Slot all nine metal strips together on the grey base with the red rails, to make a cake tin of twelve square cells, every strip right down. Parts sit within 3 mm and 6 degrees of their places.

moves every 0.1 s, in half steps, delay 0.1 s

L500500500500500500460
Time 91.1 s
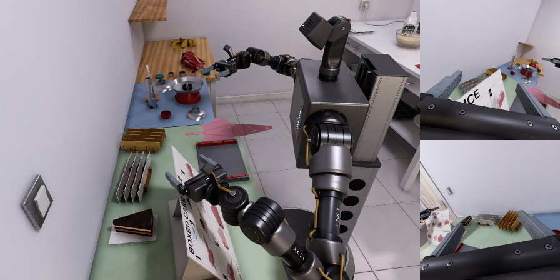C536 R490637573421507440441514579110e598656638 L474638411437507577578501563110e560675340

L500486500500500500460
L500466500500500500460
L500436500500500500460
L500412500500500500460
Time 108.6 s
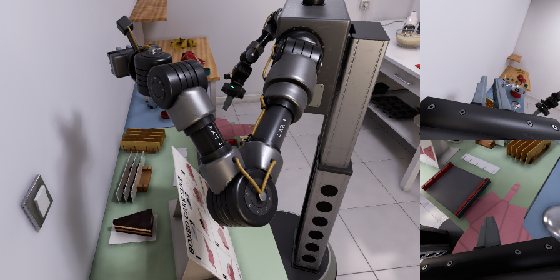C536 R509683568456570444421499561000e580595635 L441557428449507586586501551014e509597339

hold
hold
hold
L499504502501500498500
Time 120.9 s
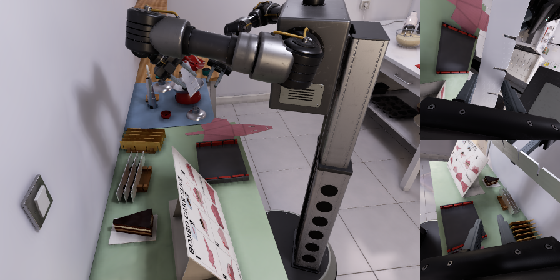C536 R492630535460554426412454514030e561585634 L474613504569571516569430516049e455548435

R472400435503470527500
R472402435503472527500
R472408435503472527500
R473422437504472525500e429462468
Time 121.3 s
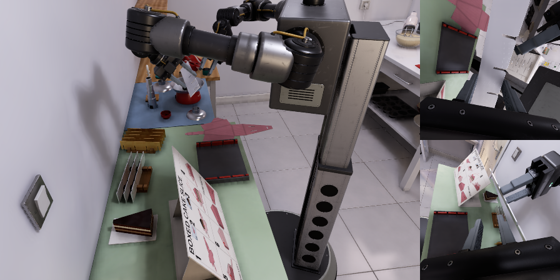C536 R486609520466549420423437494030e543577629 L474613504569571516569430516049e455548435

R479452452501478520500e446474472
R486482467502486513500
R495500485500494506500
hold
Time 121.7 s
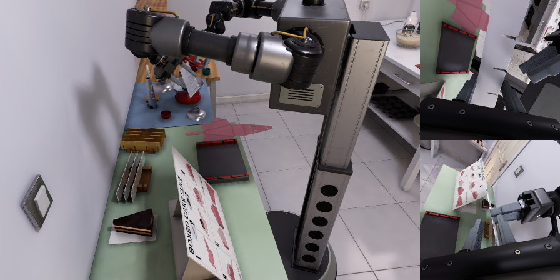C536 R483603513471547417431430484030e535574625 L474613504569571516569429516049e455548435

R499500502499500502500
R502500501
hold
R495506496500500500490
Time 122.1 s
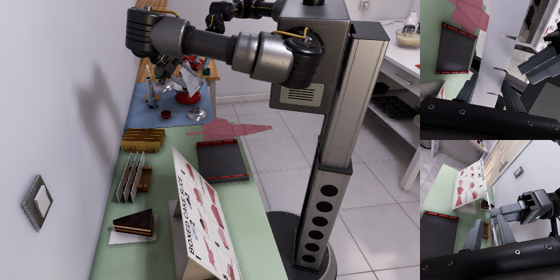C536 R483603513471547417431429484030e535574625 L474613504569571516569430516049e455548435

R481518493
R472528490
R468534489
R469532491502500501500
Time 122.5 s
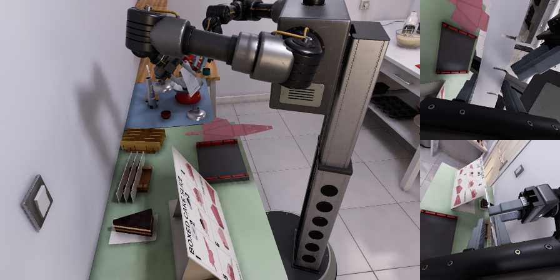C536 R479606512471547417431429484020e533576623 L474613504569571516569430516049e455548435

R473528492
R480520495
R491510497500500500500
hold
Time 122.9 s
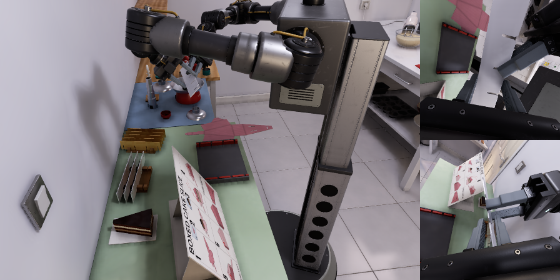C536 R474611511471547417431429484020e530580620 L474613504569571516569430516049e455548435

hold
R500500500500500500480
hold
hold
hold
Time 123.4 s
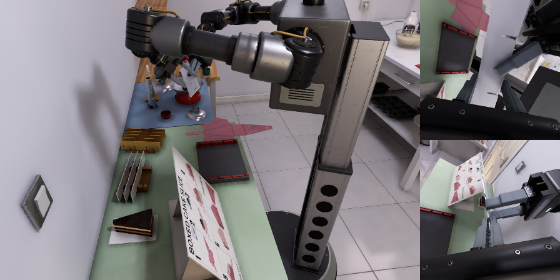C536 R474612510471547417431429484002e529580620 L474613504569571516569430516049e455548435

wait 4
L500500500500500500531
hold
hold
hold
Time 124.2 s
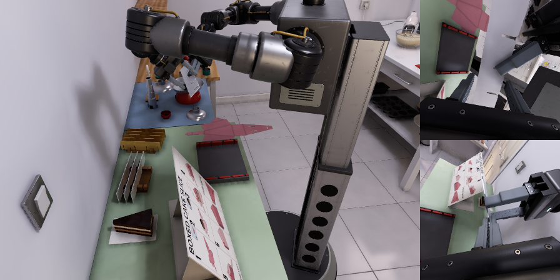C536 R474612510471547417431429484002e529580620 L474613504569571516569429516076e455548435

hold
hold
L492492497
L480478495
L464458487e514448509
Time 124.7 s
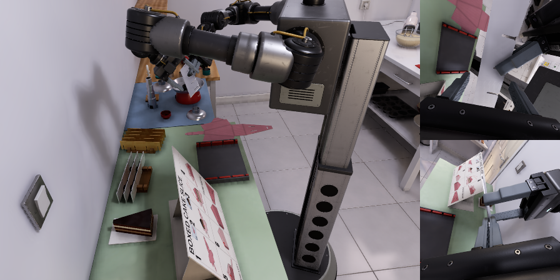C536 R474612510471547417431429484002e529580620 L474613504569571516569429516080e455548435

L449440477e522426514
L456432457e520426490
L486438431e510446442
L516450406
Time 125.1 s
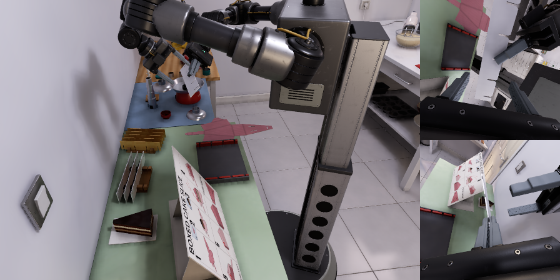C536 R474612511471547417431429484002e529580620 L466603499569571516569430516080e459536436

L533460395e504474376
L541464391e513474375
L546464395e520476378
L544466401
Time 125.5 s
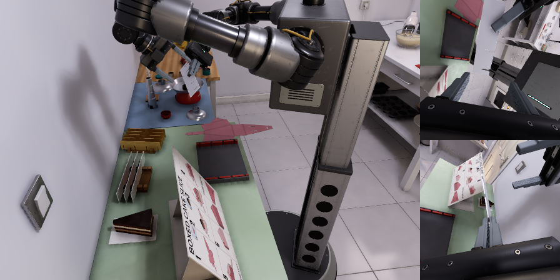C536 R474612510471547417431429484002e529580620 L470594480568571517569430516080e460530414

L543466403
R501500503 L537470415
L529478432
L517486457
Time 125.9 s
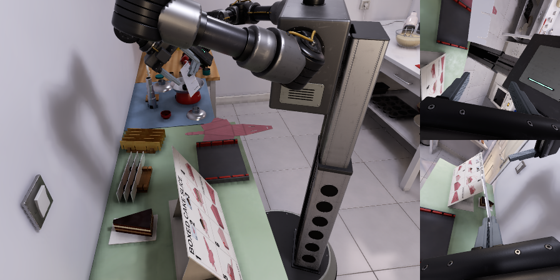C536 R474612511471547417431429484002e529580620 L478588462568571517569430516080e465527393

R500500500 L509494482
hold
hold
hold
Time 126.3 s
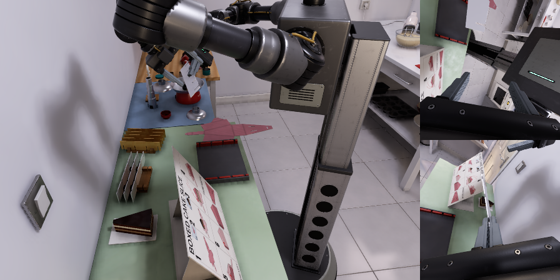C536 R474612511471547417431429484002e529580620 L480586456569571516569429516080e467526388

R502518494500500494500
R504540489503502486500
R508572484504504476500
R509592480507504469500
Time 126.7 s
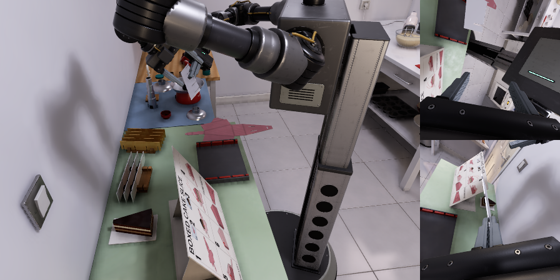C536 R474615510473549417428432483002e528582619 L480586456569571516569429516080e467526388

R512608477506504464500
R512612477507504462500
R512614477507506462500e471540458
R513612475510506461500
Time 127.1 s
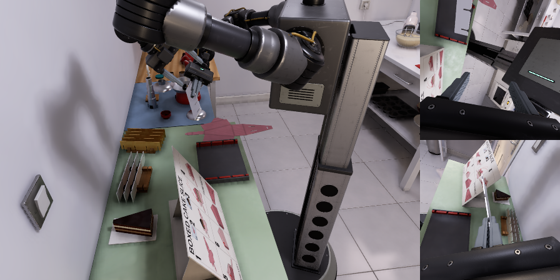C536 R477638505484558420413454483002e522592611 L480586456569571516569429516080e467526388

R513612475509506463500
R513614475509504463500
R512614477506504464500
R512612479508504467500
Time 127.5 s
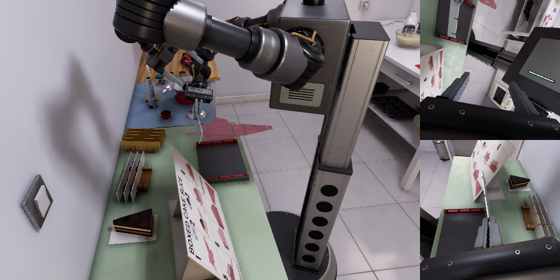C536 R479657500496564423404476484002e517598603 L480586456569571516569430516080e467526388

R510610483506504472500
R509604486506504477500
R505584491503504484500
R502562494
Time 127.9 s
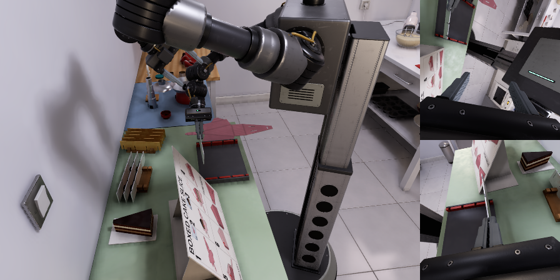C536 R481681496509567426401498486002e514610589 L480586456569571516569430516080e467526388

R500550500
R502548501 L502500501
R499538502
R500530500
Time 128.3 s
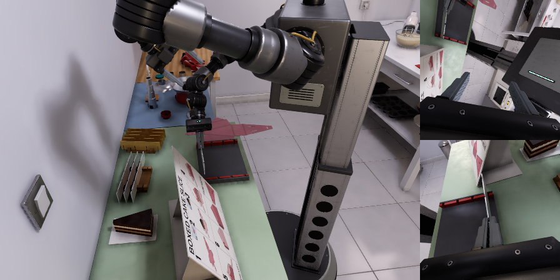C536 R481690496509567426401500487002e514614586 L480586456569571516569429516080e467526388

hold
R502506501
hold
hold
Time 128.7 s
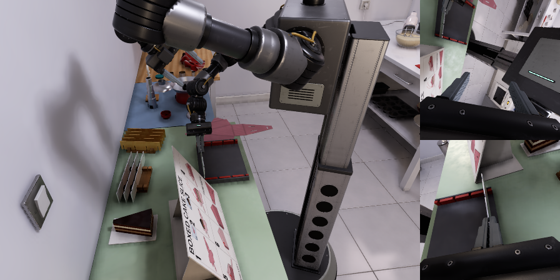C536 R481694496509567426401499487002e515615585 L480586456569571516569429516080e467526388

R500498500
hold
hold
R500498500
hold
R500498500
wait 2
R501498503500502500500
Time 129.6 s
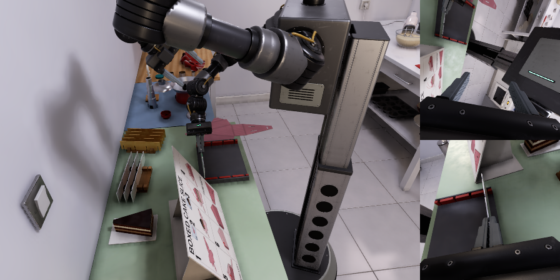C536 R481694496509567426401499487002e515615585 L480586456569571516569429516080e467526388

R502500505
R502504505500502500500
R501510503
R502516501
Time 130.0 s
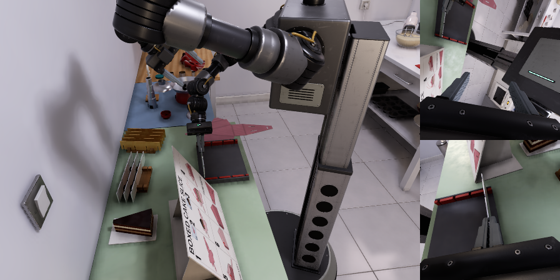C536 R481695497508567426401499488002e515616585 L480586456569571516569429516080e467526388

R500518500
R501520498
R500520500
R501520503
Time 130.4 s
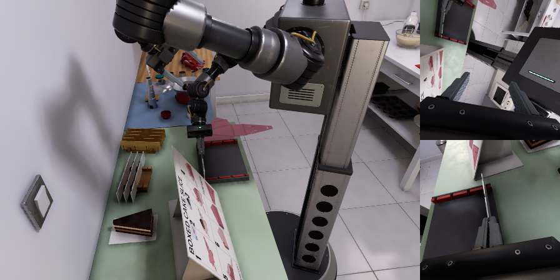C536 R481699497508567426401499488002e516618583 L480586456569571516569429516080e467526388

R501516503
R499510502
hold
hold
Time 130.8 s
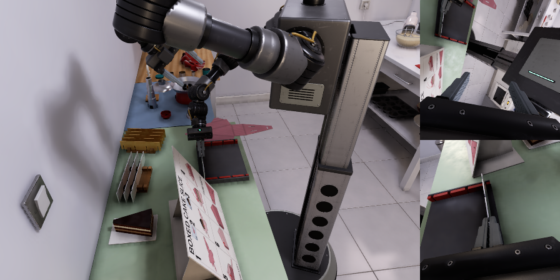C536 R481701497508567426401499488002e516619582 L480586456569571516569429516080e467526388

R501500503
hold
R501500503500500500512
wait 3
R500492500
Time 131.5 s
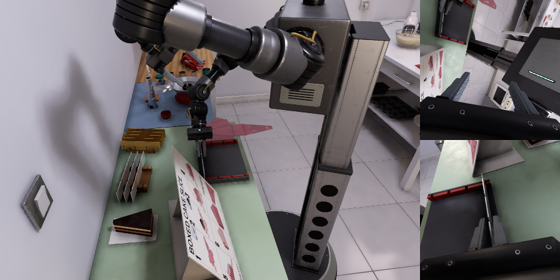C536 R481701497508567426401499488014e516619582 L480586456569571516569429516080e467526388

R500482500
R500466500
R500450500
R501432498
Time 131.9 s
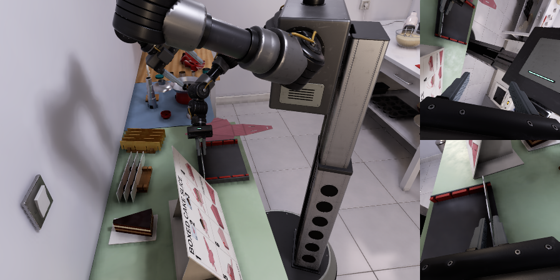C536 R481698497508567426401499488014e516617584 L480586456569571516569429516080e467526388

R505416498500502500500
R517408495500506500500
R534408489500510500500
R555426482500516500500
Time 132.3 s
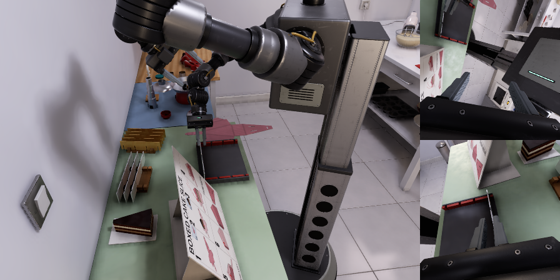C536 R482683497506567426400499490014e516611591 L480586456569571516569429516080e467526388

R574452477498522499500
R573478479498522499500
R559490483498518499500
R536496489500512500500
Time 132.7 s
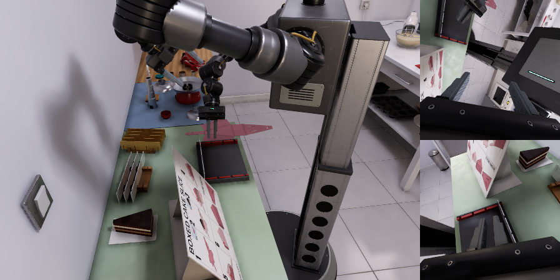C536 R495672493497567426400499503014e523612599 L480586456569571516569429516080e467526388

R517500493
hold
hold
hold
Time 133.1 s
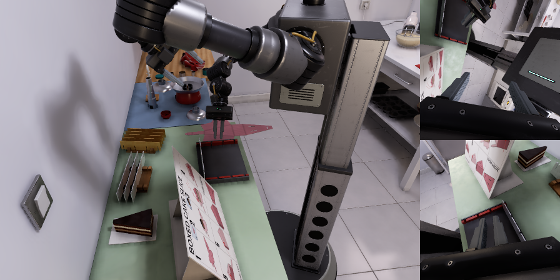C536 R499672491493567426400499509014e525614600 L480586456569571516569429516080e467526388

hold
hold
R500502500
hold
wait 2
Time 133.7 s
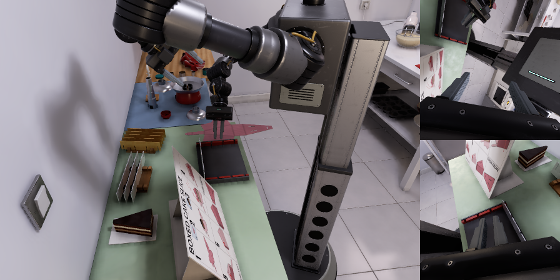C536 R499672491493567426400499509014e525615600 L480586456569571516569429516080e467526388

hold
B500500506
B500500516
B500500529
L500500494 B500500540
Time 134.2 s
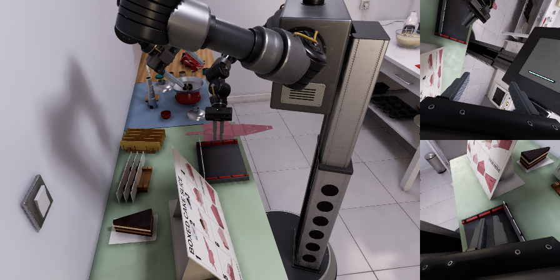C536 R499672489495567426400499506014e523615599 L481586454568571518568430518080e469526386

R499500496 B500500551
B500500559
B500500567
B500500572
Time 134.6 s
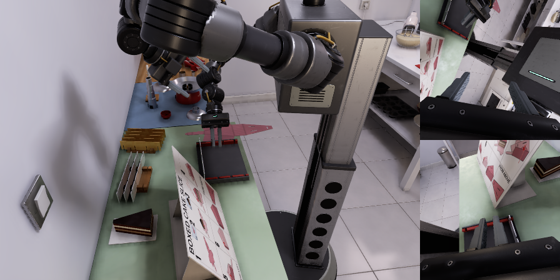C536 R498672473509567426401499487014e500615585 L487586435564571530564429531080e489526365

R503500499 B500500576
L503500499 B500500579
B500500579
B500500577
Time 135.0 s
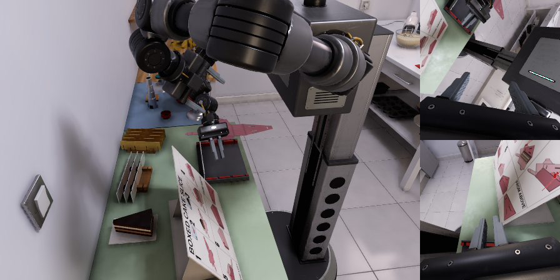C536 R501672456524567430405499467014e483615569 L498586416556571543556429543080e510526351

B500500573
B500500569
B500500561
B500500552
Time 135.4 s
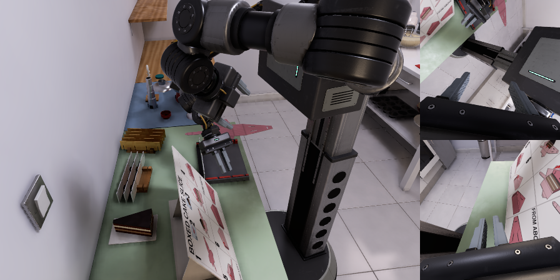C536 R508672437539567437416499446014e463615540 L515586398545571555545429555080e545526336

B500500543
B500500532
L497498503 B500500519
R497500503 B500500508
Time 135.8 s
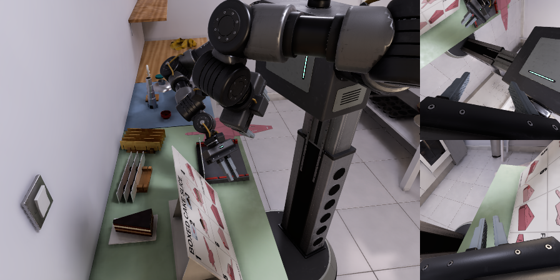C536 R513672430545567442422499438014e457615527 L523586391539571559539429559080e560526333

L496500505
hold
hold
hold
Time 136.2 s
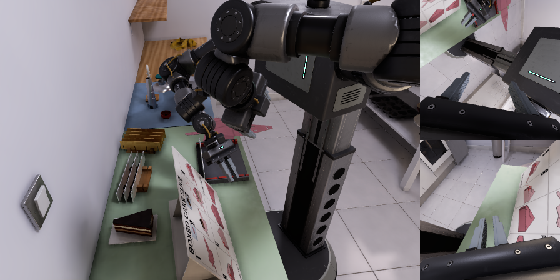C536 R512672430546567442422499438014e457615527 L522586392539571559539429559080e560526333

hold
R492486512500502500500
R480472527500506500500
R458468553500510500500
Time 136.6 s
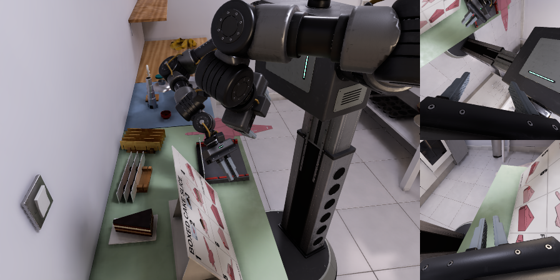C536 R511670432545567441421499439014e456613530 L523586392539571559539429559080e560526333

R440474574500516500500
R428482589502518501500
R426490595502520501500
R424496594502520501500
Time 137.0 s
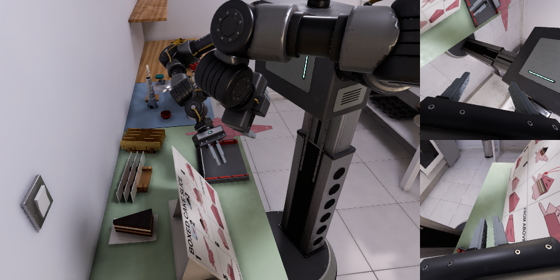C536 R498666448537568437414499449014e456606551 L523586392539571559539429559080e560526333

R421500591500520500500
R411500583500520500500
R403502576501520498500e522456582
R393500562502522501500
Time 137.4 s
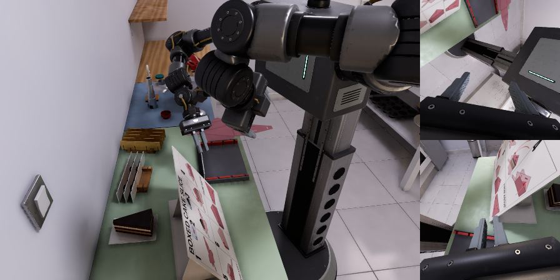C536 R484666463529568433409499459014e460601568 L523586392539571559539429559080e560526333

R387500549502522501500
R379500531502524501500
R375502517502522501500
R376502503502522501500
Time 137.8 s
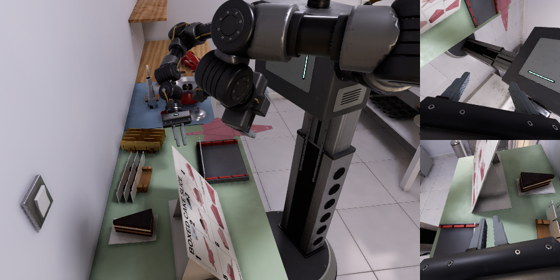C536 R461666472519569430403500474014e462594577 L523586392539571559539429559080e560527333

R376502492502520501500
R376510485502520501500
R379522482502520501500
R387540483500520500500
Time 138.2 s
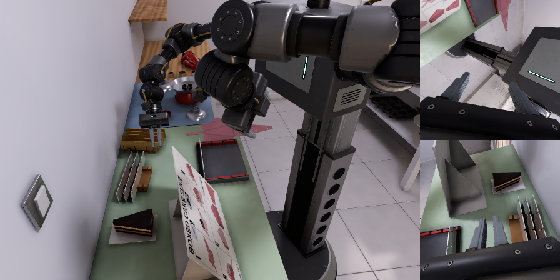C536 R437667471509570429401500487014e459594572 L523586392539571559539430559080e560526333

R401560486501518503500
R423584490501514503500
R448596492
R472588494500504500500
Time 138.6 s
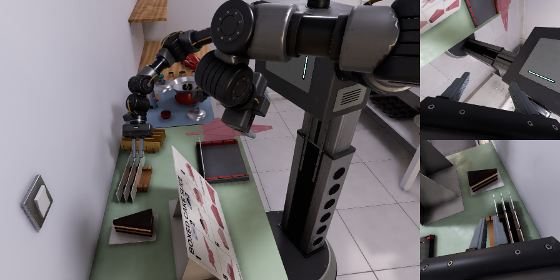C536 R419680468502570428400500497014e456600561 L523586392539571559539430559080e560526333

R488564498
R500536500501502503500
R502514501501502503500
R502502501
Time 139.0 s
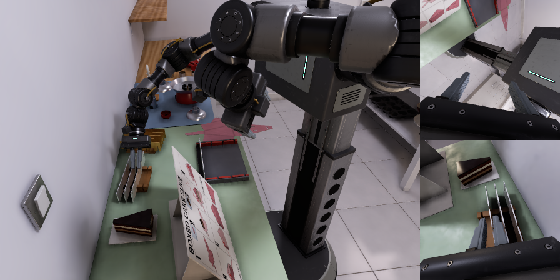C536 R416691468501570428400499499014e456607553 L522586392539571559539429559080e560526333

hold
R500500500
hold
hold
R501500498
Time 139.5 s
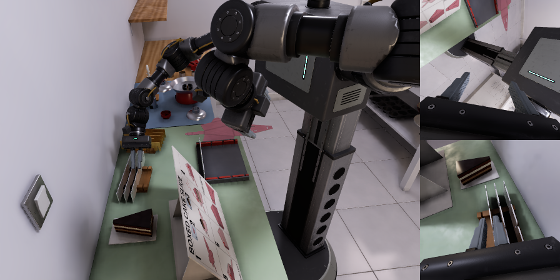C536 R416691468500570429400499499014e456607553 L523586392539571559539429559080e560526333

hold
R501500498
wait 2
R499514502
R499528504501500498500
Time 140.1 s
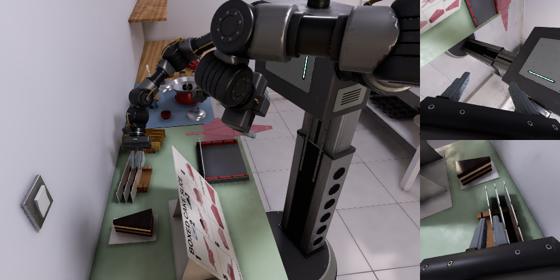C536 R416691468500570429400499499014e456607553 L523586392539571559539429559080e560526333

R499542504
R497540501
R500534500
R500522500
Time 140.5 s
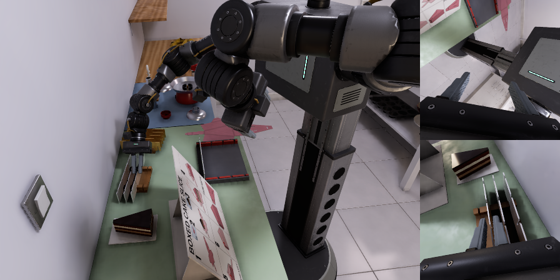C536 R416698468501570429400500499014e457611549 L523586392539571559539429559080e560526333

R502510501
hold
R500500500
hold
hold
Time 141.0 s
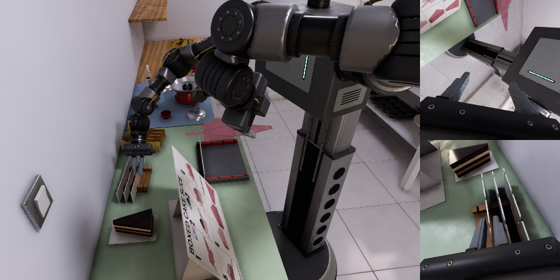C536 R416701468501570429400500499014e458612547 L523586392539571559539429559080e560526333

R500500500500500500486
hold
hold
hold
hold
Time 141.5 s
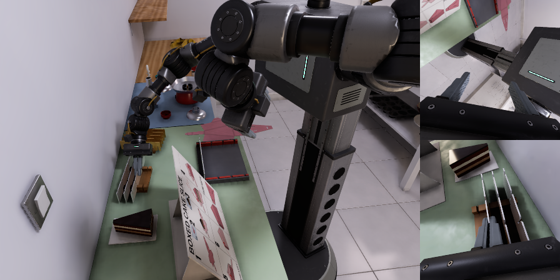C536 R416701468501570429400500499002e458612547 L523586392539571559539429559080e560526333

hold
R500494500
R500484500
R500468500
R502454501
R502442501
